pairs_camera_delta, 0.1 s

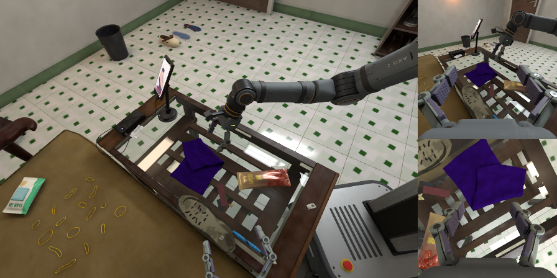R 24 3 777, -37 65 66, -36 -76 55, 85. L 51 212 449, -23 -75 62, 97 -25 6, 106. Camera 773, -6 -57 -82

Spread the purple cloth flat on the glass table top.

R: position x=+2 y=+12 z=+17 | L: position x=+1 y=+11 z=+18 rotation rx=+0.0 ry=-0.1 rz=+0.0
